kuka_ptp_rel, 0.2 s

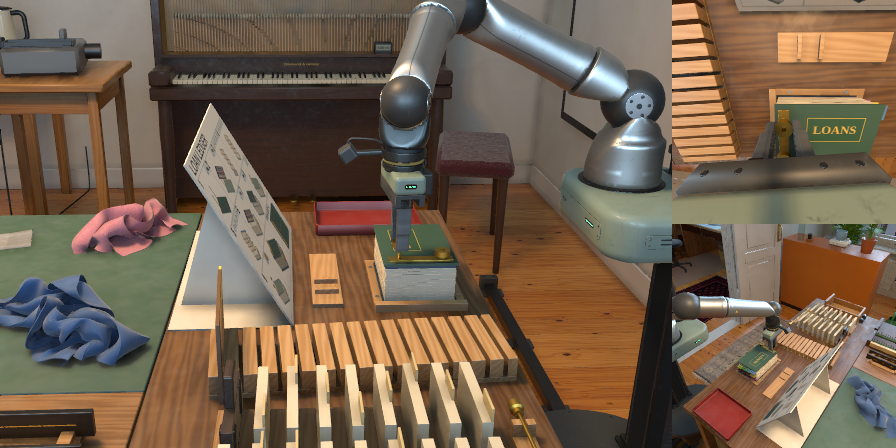R joints 10 61 68 93 -60 69 -114, 521 292 114, 0 0 -100, 9 -100 0, 23. Torso joints 525. Base. Camera 689 1434 575, -5 -93 -35, -100 6 1

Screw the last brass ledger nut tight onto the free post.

PTP_REL {A1 -0.11, A2 0.28, A3 -0.33, A4 -0.08, A5 -0.22, A6 -0.29, A7 -0.04}
GRIP(0.4)
